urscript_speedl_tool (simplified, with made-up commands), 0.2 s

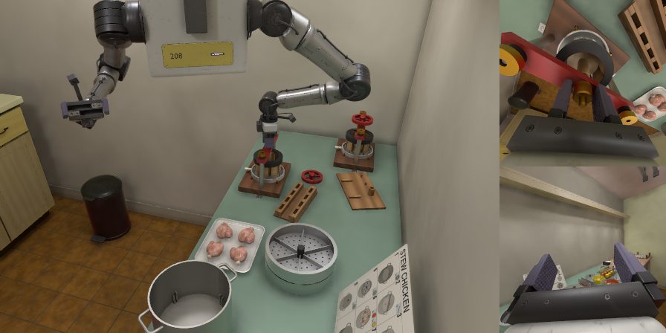R -456 426 966, 41 -49 -77, -90 -9 -42, 94. L 76 751 1348, 0 100 0, 12 0 -99, 36. Base. Camera 1757, 0 54 84, 100 0 0

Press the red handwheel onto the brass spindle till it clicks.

right: speedl(in_tool([0.000, 0.000, 0.000, 0.00, 0.00, 0.00]), a=5)
right: rq_move(0)
left: speedl(in_tool([0.017, 0.004, -0.113, 0.00, 0.00, -0.05]), a=5)
left: rq_move(145)
set_base([0.000, 0.000, 0.00])
